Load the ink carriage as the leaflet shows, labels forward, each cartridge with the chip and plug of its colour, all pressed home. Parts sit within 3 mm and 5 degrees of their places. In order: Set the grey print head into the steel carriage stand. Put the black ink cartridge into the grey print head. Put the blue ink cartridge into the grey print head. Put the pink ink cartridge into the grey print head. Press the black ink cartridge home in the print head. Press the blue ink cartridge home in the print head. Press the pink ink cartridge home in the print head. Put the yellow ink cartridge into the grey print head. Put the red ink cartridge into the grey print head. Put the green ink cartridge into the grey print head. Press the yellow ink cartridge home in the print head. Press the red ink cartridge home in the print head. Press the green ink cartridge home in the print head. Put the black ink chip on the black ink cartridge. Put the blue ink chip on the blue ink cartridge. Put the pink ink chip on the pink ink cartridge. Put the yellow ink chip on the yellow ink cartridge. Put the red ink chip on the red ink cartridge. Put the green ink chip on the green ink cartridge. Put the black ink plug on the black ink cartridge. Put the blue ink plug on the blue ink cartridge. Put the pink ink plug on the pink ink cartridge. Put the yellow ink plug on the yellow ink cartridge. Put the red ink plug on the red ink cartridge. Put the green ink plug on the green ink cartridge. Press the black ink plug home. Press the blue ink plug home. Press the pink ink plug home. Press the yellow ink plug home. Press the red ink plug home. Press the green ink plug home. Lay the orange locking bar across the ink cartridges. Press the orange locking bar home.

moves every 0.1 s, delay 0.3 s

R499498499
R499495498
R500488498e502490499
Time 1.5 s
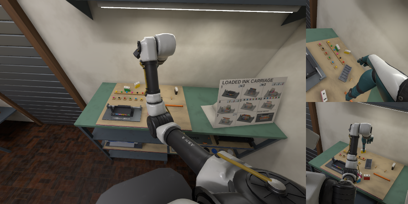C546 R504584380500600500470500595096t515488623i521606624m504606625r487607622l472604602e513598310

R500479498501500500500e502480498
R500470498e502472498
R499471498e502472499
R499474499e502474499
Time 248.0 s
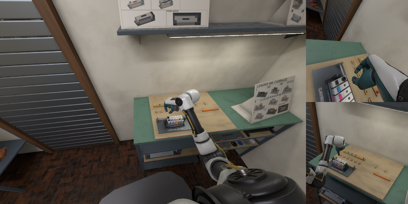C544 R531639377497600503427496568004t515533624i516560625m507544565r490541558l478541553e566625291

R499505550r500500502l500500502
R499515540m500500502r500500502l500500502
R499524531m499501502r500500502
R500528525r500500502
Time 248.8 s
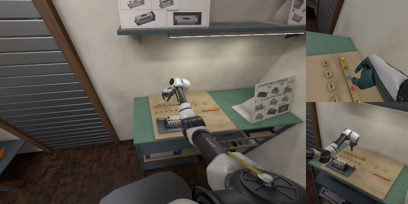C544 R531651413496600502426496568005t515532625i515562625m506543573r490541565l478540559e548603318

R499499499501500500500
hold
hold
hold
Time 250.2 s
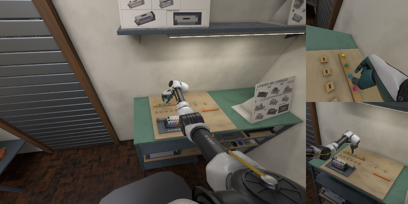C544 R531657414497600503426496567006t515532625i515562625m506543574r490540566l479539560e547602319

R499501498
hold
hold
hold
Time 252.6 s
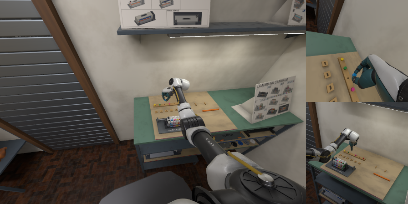C544 R531644409497600503426496567001t515535624i516558625m506544565r490541558l479541552e550608314

R506497443m500501499r500502499l500501500
R507498436
R507498432499500500500
R506499438
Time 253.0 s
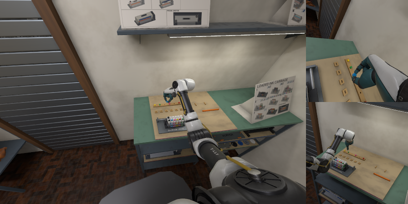C544 R533638391497600503427495568001t515535624i516558625m506544563r490542556l478541551e561619301

R504500449499500500500
R502504468
R500507485
R499508496
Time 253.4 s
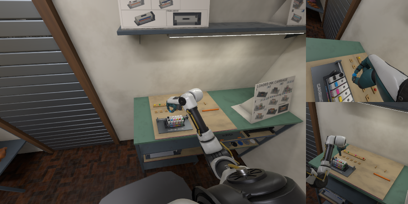C544 R535638367497600504427495569001t515535624i516558625m507545563r490543556l478542551e578625283

R499505500
hold
hold
hold
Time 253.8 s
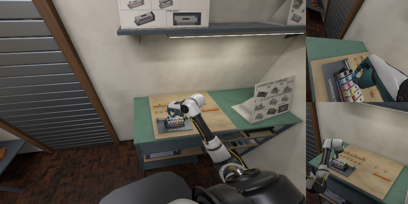C544 R536641363497600503427496569001t515535624i516558625m507545563r490543556l478542551e581625279

R499499499
hold
R499500500
hold
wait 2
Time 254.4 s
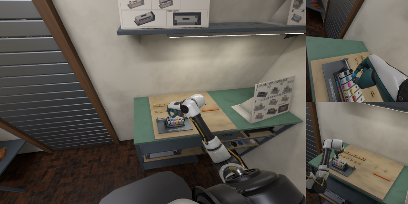C544 R536641364497600503427496569001t515535624i516558625m507545563r490543556l478542551e581625279

R499500499
R499502499
R499503499
R499503500
R499502500
R499501499
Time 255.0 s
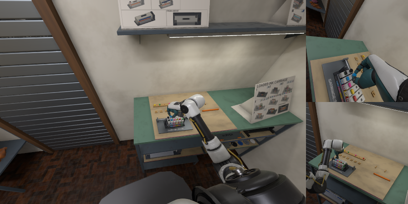C544 R536642364497600503427496569001t515535624i516558625m507545563r490543556l478542551e581626278

hold
hold
R499500500
hold
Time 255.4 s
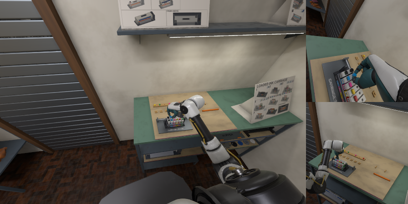C544 R536643364497600503427496569001t515535624i516558625m507545563r490543556l478542551e580626278

Rt502513496i502488496
Rt503516495i503485495
R499501499i503485494
R499502499
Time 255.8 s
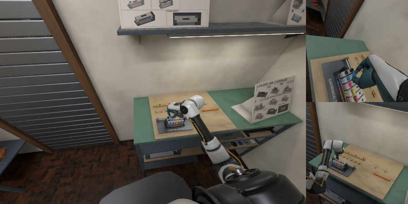C544 R536643364497600503427496569001t515535624i516558625m507545563r490543556l478542551e580626278

R499504500i502484494
R499506500
R499508500
R499508500
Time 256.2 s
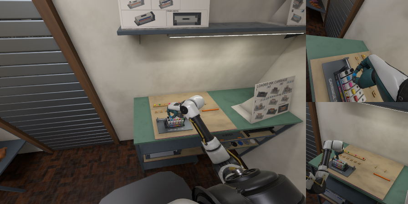C544 R536644364497600503427496568001t515536624i517558625m507545563r490543556l478542551e580626278

R499508500
hold
hold
hold
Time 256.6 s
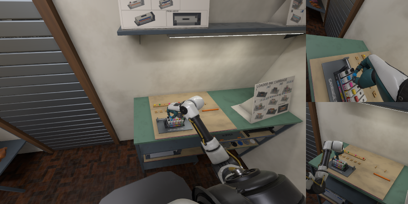C544 R536644364497600504427495568001t515536624i517558625m507545563r490543556l478542551e580627278

R499503499t502508497i501492497
R499500499t499500500i500499500
R499499500t500498500i500502500
Rt500498500i500502500
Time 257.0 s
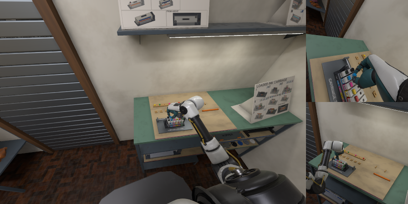C544 R536645365497600503427495568001t515536624i517558625m507545563r490543556l478542551e580627278

R499497499
R499493500
R500485507500501500500
R501481516500502500500
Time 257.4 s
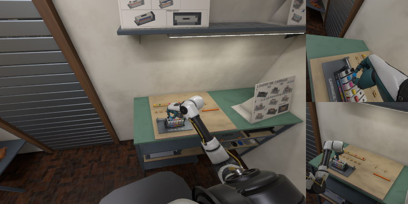C544 R536644364497600503427496569004t515533624i517560625m507545563r490543556l478542551e580626278

R503485534500503500500t500499500i499500500m500500502r500499502l500499501
R504494551500504500500i499501500m500498506r500498506l501498505
R506498563500505500500m500499504r500498504l500499503
R507499567501506499500m500499507r500497504l501498505
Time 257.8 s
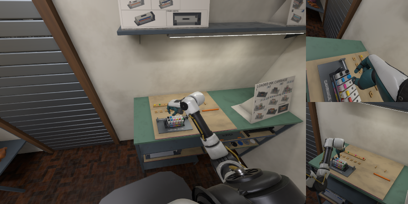C544 R536639368497600503429496570005t515533624i517560625m507545563r490543556l478542551e579625282

R506503563501506499500r500498504l500500503
R505509555501505500500m500500505
R505515547501505500500l500500502
R505523536502504499500i499500500m500500502r500500502
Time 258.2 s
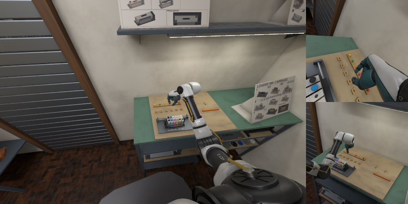C544 R540640397497600502434496575005t515532624i516561625m507543571r490539562l479540557e563617303

R503532525502503499500l501499502
R502532517r500501501
R500522509501501499500
R499511502
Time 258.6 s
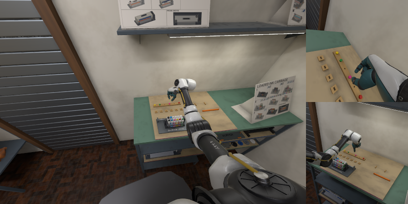C544 R542650413497600502438496579005t515532624i515562625m507543574r490539565l479539559e554607315

R499504498
hold
hold
hold
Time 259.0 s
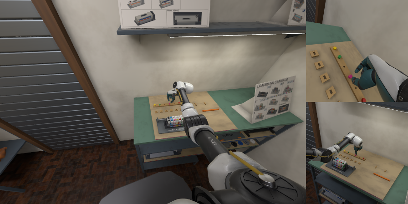C544 R542656415497600503439496579005t515532624i515562625m507543574r491540566l479539560e552604317

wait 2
R499497498
hold
R500497498
hold
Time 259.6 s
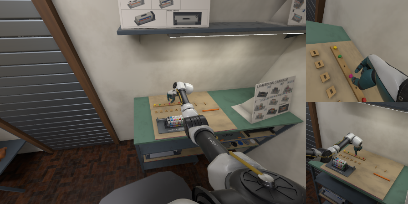C544 R542656415497600503439496579005t515532624i515562625m507543574r491540566l479539560e552604317

hold
R497505497t500498500i500502500
R496512496
R496512495
R499506498
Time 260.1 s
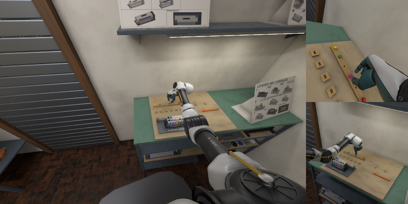C544 R542656415497600503439496579005t515532624i515562625m507543574r491540566l479539560e552604317

hold
hold
hold
R499498498501500500500
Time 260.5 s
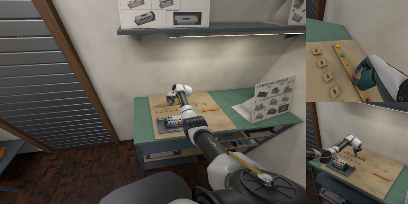C544 R541661414497600503439496579008t515530624i515563625m507543574r491540566l479539560e551605316

hold
hold
hold
Rt500504500i500495500
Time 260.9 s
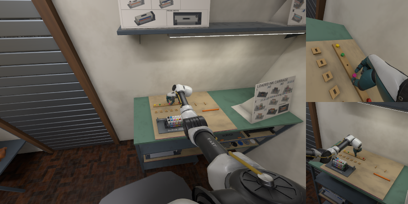C544 R541661414497600504439495579008t515530624i515563625m507543574r491540566l479539560e551605316

hold
Rt500502500i500498500
Rt501505499i501496499m500500499l500500499
Rt501509497i501492497m500500497r500500498l500500498
Rt501512496i502489496r500500497l500500497
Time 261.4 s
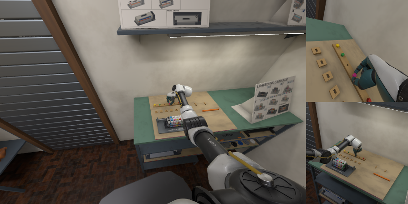C544 R541661415497600504439495579004t515533624i516559626m507543574r491540566l479539560e551605316

Rt501511497m500500497
Rm500500497r500500497l501500497
Rt501510497m500500497r500500497
Rm500500497l501501498
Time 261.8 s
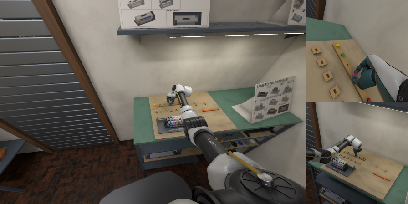C544 R541661415497600504439495579001t515535624i516558625m507543571r491540563l479539557e551605316

R500495498m500500497r499500497l500500498
R499491498
R499479498m500500497r500501497l500500498
R499461497
